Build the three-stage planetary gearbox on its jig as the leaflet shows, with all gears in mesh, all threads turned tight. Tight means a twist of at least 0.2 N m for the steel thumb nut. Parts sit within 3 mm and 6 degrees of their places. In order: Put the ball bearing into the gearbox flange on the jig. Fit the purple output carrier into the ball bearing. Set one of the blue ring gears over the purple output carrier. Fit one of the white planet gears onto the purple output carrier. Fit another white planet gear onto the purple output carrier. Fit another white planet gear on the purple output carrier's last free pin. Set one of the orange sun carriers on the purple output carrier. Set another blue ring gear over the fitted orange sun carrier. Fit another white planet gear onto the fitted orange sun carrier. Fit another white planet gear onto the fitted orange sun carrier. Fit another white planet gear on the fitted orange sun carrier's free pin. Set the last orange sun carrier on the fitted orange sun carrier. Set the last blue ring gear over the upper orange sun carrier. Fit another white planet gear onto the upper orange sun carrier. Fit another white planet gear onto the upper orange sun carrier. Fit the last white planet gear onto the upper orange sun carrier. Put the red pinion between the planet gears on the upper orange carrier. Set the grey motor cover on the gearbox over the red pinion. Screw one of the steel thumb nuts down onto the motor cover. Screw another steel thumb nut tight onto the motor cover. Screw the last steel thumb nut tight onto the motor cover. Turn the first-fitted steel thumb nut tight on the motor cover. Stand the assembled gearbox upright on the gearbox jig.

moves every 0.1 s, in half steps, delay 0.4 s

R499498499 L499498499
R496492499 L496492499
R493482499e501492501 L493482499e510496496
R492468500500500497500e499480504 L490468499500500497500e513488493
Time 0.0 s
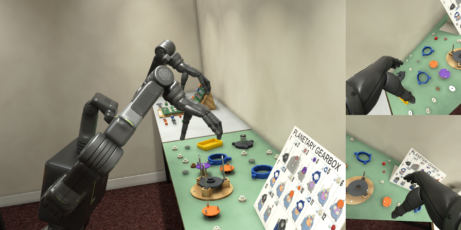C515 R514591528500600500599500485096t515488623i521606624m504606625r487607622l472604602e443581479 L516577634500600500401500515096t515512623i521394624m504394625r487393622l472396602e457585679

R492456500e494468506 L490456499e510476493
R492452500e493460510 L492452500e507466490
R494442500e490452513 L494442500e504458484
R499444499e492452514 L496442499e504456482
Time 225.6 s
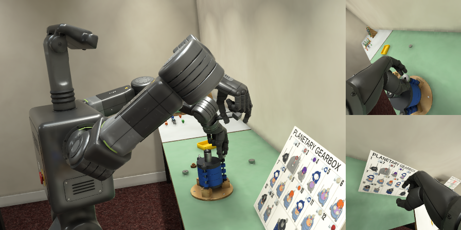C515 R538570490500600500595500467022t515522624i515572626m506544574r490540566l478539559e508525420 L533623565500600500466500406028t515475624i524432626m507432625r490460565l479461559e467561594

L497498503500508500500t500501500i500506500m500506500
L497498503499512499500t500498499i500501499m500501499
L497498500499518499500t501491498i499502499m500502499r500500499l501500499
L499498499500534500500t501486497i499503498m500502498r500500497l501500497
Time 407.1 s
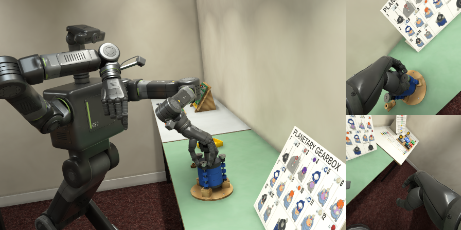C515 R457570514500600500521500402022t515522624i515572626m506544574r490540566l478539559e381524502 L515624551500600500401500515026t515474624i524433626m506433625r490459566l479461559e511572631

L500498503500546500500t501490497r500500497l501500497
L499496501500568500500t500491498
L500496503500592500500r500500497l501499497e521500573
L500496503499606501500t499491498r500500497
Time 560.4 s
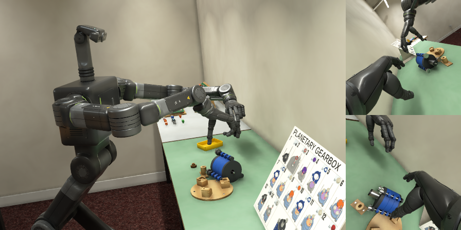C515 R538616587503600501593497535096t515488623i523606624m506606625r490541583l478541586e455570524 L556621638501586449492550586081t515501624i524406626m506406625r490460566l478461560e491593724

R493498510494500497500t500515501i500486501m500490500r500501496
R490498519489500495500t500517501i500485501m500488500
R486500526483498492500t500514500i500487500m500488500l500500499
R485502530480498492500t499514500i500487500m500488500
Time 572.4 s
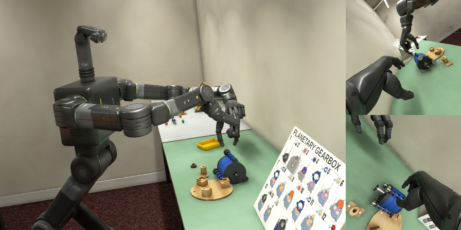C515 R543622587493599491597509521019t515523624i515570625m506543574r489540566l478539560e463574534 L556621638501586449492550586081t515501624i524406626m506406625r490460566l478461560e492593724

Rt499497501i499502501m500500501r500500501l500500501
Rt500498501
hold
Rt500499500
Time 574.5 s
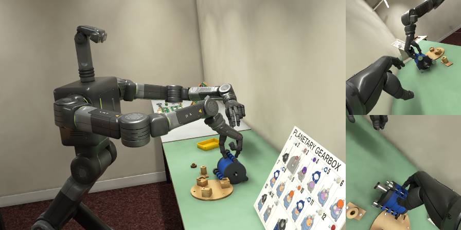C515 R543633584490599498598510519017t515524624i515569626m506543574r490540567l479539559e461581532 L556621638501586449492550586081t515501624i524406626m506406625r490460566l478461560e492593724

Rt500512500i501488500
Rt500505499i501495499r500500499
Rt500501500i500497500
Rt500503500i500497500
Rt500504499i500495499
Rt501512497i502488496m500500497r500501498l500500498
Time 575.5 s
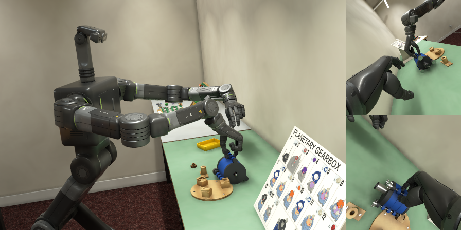C515 R543633584490599498598510519003t515533624i516559626m506543574r490540566l479539559e461581532 L556621638501586449492550586081t515501624i524406626m506406625r490460566l478461560e492593724

Rt499507498i500494498m499500499r500500499l501500500
Rt499501500i500501500m499500502r500500502l501500502
Rt499504499i500496499l501500500
Rt500509497i501491497m500500498r500501498l501501498
Rt500512496i501488495m500500497r500500497
Lt500501500i499498500m500505500
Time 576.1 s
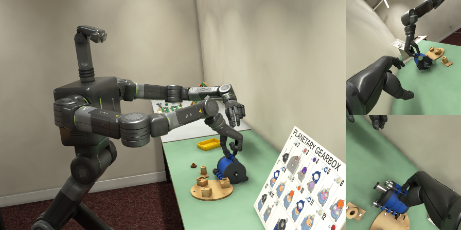C515 R543633584490599498598510519000t516535624i517557625m507544573r490540565l478539559e461581532 L556621638501586449492550586081t515501624i524406626m506406625r490460566l478461560e492593724

Rm500500497r500500497l501501498 Lt500505500i496494500m499526492
Ri502488496m499500497l501501498 Lt500508499i493491499m499546470
Rm499500497r500500497l501501498 Lt500509499i493492498m500543455
Rm499500497r499500497l500501498 Lm501524459
Rm499500497l500501498 Lm501508477
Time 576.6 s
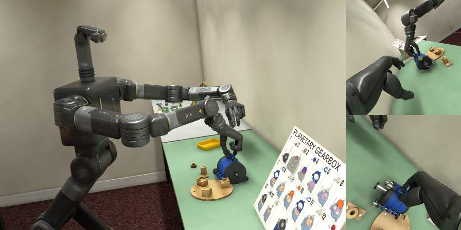C515 R543633584490599498598510519000t516535624i516557625m507545572r491540563l478540557e461581532 L556621638501586449492550586080t515502624i523404626m506408625r490460566l478461560e492593724

Rr499500497l500501498 Lt500501500m501501492
Rm500500497 Li499499500
Rt500513496r500501498l501500498 Lm500500499
Rt500510497i501492497m500500497 L496498499503498503500t500495502i500512502
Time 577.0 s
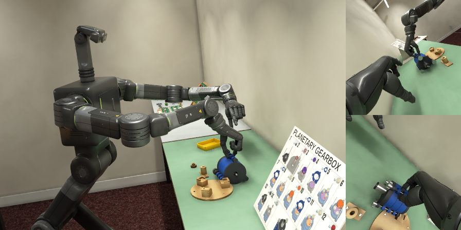C515 R543633584490599498598510519001t516535624i517556625m507546570r490540560l478541554e461581532 L556621638501586449492550586071t515512623i516396624m506456579r490460566l478461560e492593724

R496500502t500508498i501493498 L494498497509496508500t500489501i500512502
R496500504t499507498i500494498r499502500 L491500497513492515500t500488501i500511501
R494500506t499506498i500495498l501499500 L491500497516490521500t500488500i500509500
R492500509500500497500t499506499i500497499m500498499r499502501l501499501 L491502497519486524500i500511500
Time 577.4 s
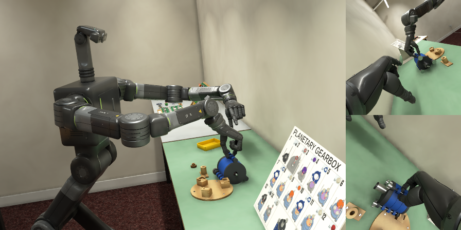C515 R543633584490599498598510519001t516535624i517555625m507546569r490540558l477542552e461581532 L556621638501586449492550586072t515512623i515394623m506456575r490460566l478461560e492593724

R489500509501500493500t499505499i500498499r500501502l502499502 L490502496520484522500i500511500
R487500507501500490500t499504499m499497501r500501503l502499503 L487506493522480524500t500498498i500511500
R487500507501500490500i500499499m499498501r500500503l502499503 L487506493522478524500t500493500i500511500
R489500509503500491500t500503499m499498502r500500503 L486508492522476524500t500488500i500512500e507466496
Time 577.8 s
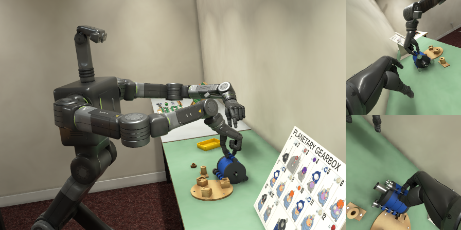C515 R543633585490599499598510519002t516534624i516555625m507547567r490541557l477542552e461581532 L555622638493590458482541590049t515497627i515410626m506456574r490460566l478461560e493590724

R489500506501500493500i500499500m499498502l501499502 L484508493522472521500t500488500i500512500
R492500503500500494500r500500502 L481510490522468521500t500490500i500513500
R493500502501500496500t500505499i500496499m500499500 L480512489520466519500t500490500i500513500
R496500502i500497499m500500498r499500500l501500499 L481512488517464517500t500490500i499509499
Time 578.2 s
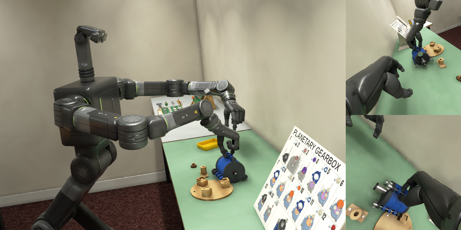C515 R541633586496600499598504519001t515535624i517555625m507545569r490541561l478540555e459582530 L552623638483594470464522590037t515492625i515423626m506457574r490460566l478461560e494585723

Rt500504499 L480512486514462514500t500489500i500511499
R497500503t500503499i500498499m500500499 L477514486512458511500t500500499i500509498
Rl501500500 L477516486509456511500t500495499i500515497m500497502r500500499l501500499
Rt500502500i500499500m499499501r500500501 L477516483504456507500t500497500i499509499m500497503r500499500l501500500e501476499
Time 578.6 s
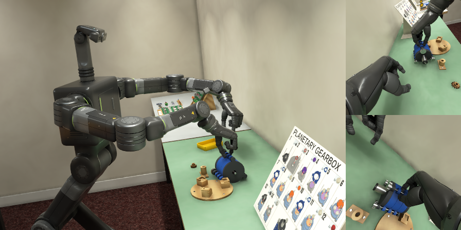C515 R540633587500600500598500519000t515535624i517556626m507544571r491541562l478539557e458583528 L549626636475595479443503582020t515479625i516428627m507459571r490460566l478461560e495578723

Rl501500501 L477516483502456504500t500497500i499506499
Rr500500501 L476518482497456503500t500497501i499506500r500500501
Rr500500501 L476520482493456502500t500498499i500508498
Rm500500501 L477522481487458499500t501490497i501515496m499498501r500500498l501500498
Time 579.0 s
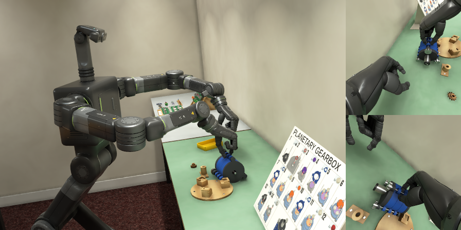C515 R540633587500600500598500519000t515535624i517556625m507544570r490541562l478540556e458583528 L545630633473594479422492562012t515472624i516432626m507459570r490460565l478461559e495574724

Rr500500501 L480522481484458496500t500499500i500508499m499498504r499500500l501500500
L480522481480460495500t500496499i500508498m499498503r499500499l501500499
Rl501500501 L481520479474462495500t501491497i501514496m499498500r500499498l501500498
Rr500500501 L484520479472466495500t501484494i502521493m500499498r500500497
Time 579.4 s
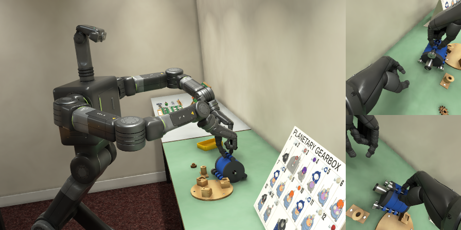C515 R540633587500600500598500519000t515535625i517556626m506543571r490541563l478539557e458583528 L540634629480593469407492536008t515468624i516432626m507459571r491460566l478461560e495572724

L485522480469468495500m500500497r500500497l501500497
L487522479467472494500t500493498i501513496m499499498r500500497l501500498
Ri499499499m500500501 L488522480466474495500t499512504i498494502m499497507r500499503l501500503e483566500
L491522480465476496500t499510504i498494502e480566498
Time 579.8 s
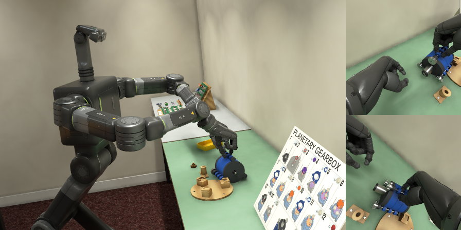C515 R540633587500600500598500519000t515535625i517557626m507543572r490541564l478539558e458583528 L537638625493587452401498511000t516460622i517438624m507459569r490460564l478460558e494580725

L491522480465480496500t500502501i499503499m499498506r499499502l501500502e476568496
L494520480467486496500t499505501i498500500m499498504r499500501l500500501e476562493
Rm499500500 L497518483477490498500i498504500
L500516483486494500500i498502500r500500501
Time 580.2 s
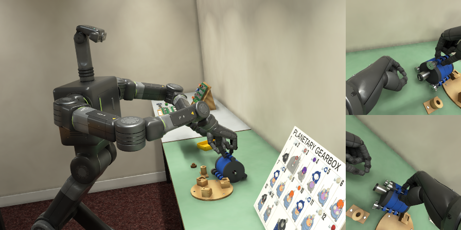C515 R540633587500600500598500519000t515536625i516557626m507543572r490541564l478539558e458583528 L536643620507575434400502491000t516459622i517439624m507459568r491460564l478461558e491593726

L500514483l501500500
L498512484i499506499
L500510486
L500506489
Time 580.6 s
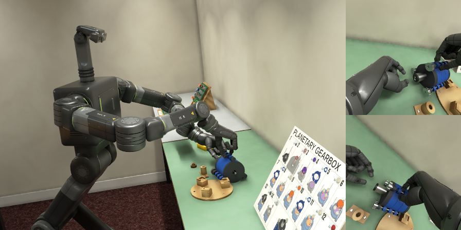C515 R540633587500600500598500519000t514536625i516557626m507544573r490541564l478539558e458583528 L535647616515560422402500482006t515466624i517432626m507458572r490460566l478461560e486605725

hold
hold
hold
Lt501496499i499506498
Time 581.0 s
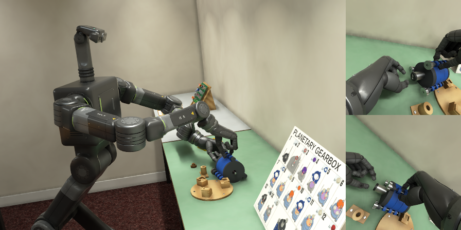C515 R540633587500600500598500519000t515536625i516557625m507544573r490541564l478539559e458583528 L535649613515559421402500481007t515467624i517432626m507458572r490460566l478461560e486608722

L499498501t501489497i500513496m500498499r500500498l501500498
Lt502482494i501520493m500499498r500500497
Li501518494m500500497r500500497l501499497
Lm499500497r500500497
Lr500500497l501499498
Li501512496m499499498r500500497l501499498
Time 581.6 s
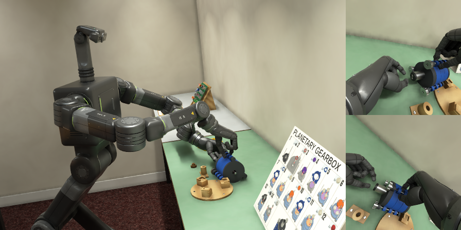C515 R540633587500600500598500519000t515535625i516557625m507544573r490541564l478539559e458583528 L535650612515559421402500481000t516461622i517437624m507458571r490460565l478461559e486609721

Lt501492497i501512496m499499498r500500497l501499498
Lt497512504i501497502
Lm499500499
Li502496502
Lt499505501i502497501
hold
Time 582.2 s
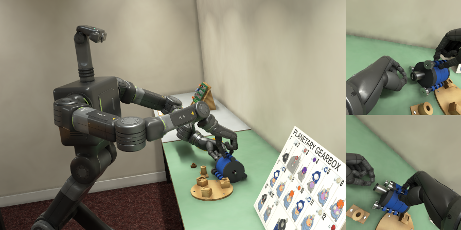C515 R540633587500600500598500519000t515535625i516557625m507544573r490541564l478539559e458583528 L535650612515559421402500481000t516456621i517442623m508458566r491460561l478459555e486609721

Li502499500
hold
hold
hold
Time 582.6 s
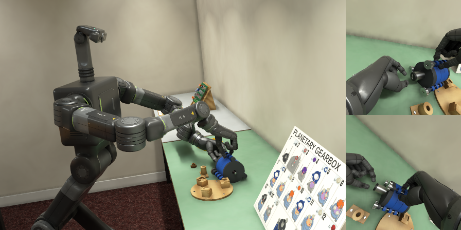C515 R540633587500600500598500519000t515535625i516557625m507544573r490541564l478539559e458583528 L535650612515559421402500481005t513468625i519438625m507457565r491460560l478459554e486609721

hold
R497500500500496500500 L498502493501496499500
R497498500499494501500 L497506483506492500500
R497500500499492501500 L495508476507490501500
R497500500499492501500t500501499e501492501 L495506476507488501500
R497500500500492503500 L497504477
R497500500500492503500 L500500477
Rt500502500i500498500 L504498482
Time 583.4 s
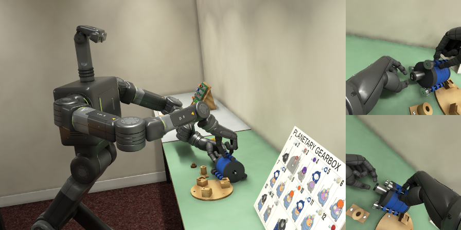C515 R540633587500600500598500521000t515535625i516557625m507544573r490541564l478539559e458583528 L535650611517560422402500479005t513468625i521438625m507457565r491460559l478459554e486610719

R497500500500498500500t500506499i500495499m500500498r500500499l501500499 L504496484
Rt500507498i501493498m500500497r500500497l501501497 L503498491
Rt500506498i501494498m500500497
Ri501495499m499500497 L499498499
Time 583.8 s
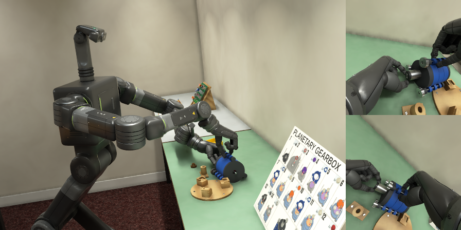C515 R540633587499600500597501525000t515535624i516557625m507544573r490541564l478539559e458582528 L535652607521563425403500474005t513468625i521438625m507457565r491460559l478459554e488612712

Rt500504499i500496499
R497500500i500497499
Rt500503499i500498499m500499500r499500501l501500501 Lt501497500i500503500
Rl501499501
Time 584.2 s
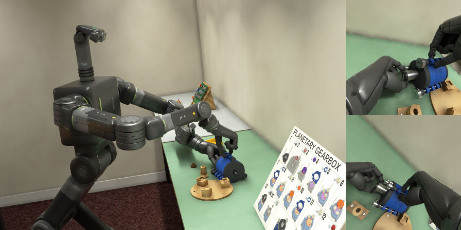C515 R540633587499600500596501527000t515535625i516557626m507544572r491541563l478540557e458582528 L536652604521563425403500474006t513468625i521438625m507457565r491460559l478459554e488612710

Rm500499501r500500502
Rl501499501
Rm499500501
Ri500498500l501500501
Rr499500501
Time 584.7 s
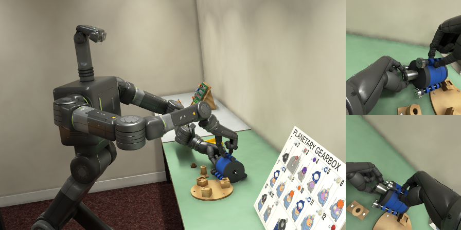C515 R540633587499600500596501527000t516535624i517556626m507544571r490540562l478540557e458582528 L536652604521563425403500474004t513468625i521440625m507457565r491460559l478459554e488612710

Rt499502500m500500501
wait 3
R497500500500500497500i500497499 L497496500501496501500
L496494502500492500500e504498493
R497498500503500500500 L496490502500494500500
R499496499506500500500 L497488503
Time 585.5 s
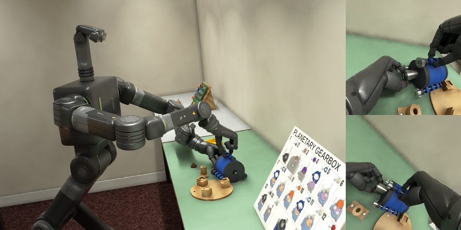C515 R540633587499600500596501527000t516536625i516558626m507543572r490540564l478539558e458582528 L536652604521563425403500474003t513467625i521441625m507457565r491460559l478459554e488612710

R499494499507502501500 L497486506499502501500
R497492497510502501500 L499482510500502503500
R497490497513502504500 L499476513497502506500
R498488496516502504500 L497472514497502509500
